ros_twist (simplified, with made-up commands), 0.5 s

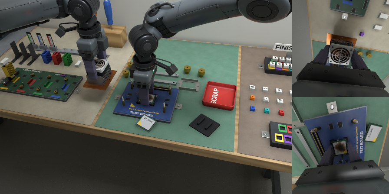R 276 1 28, 0 0 -100, -100 0 0, 44. L 276 161 117, 0 0 -100, 100 0 0, 68. Base. Camera -335 -205 608, 70 24 -67, 28 -96 -6

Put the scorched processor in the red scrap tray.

right_twist: {linear: {x: 0.000, y: 0.000, z: -0.001}, angular: {x: 0.00, y: 0.00, z: 0.00}}
right_gripper: {position: 0.034}
left_twist: {linear: {x: 0.000, y: 0.000, z: 0.000}, angular: {x: 0.00, y: 0.00, z: 0.00}}
left_gripper: {position: 0.060}
cmd_vel: {linear: {x: 0.000, y: 0.000}, angular: {z: 0.000}}
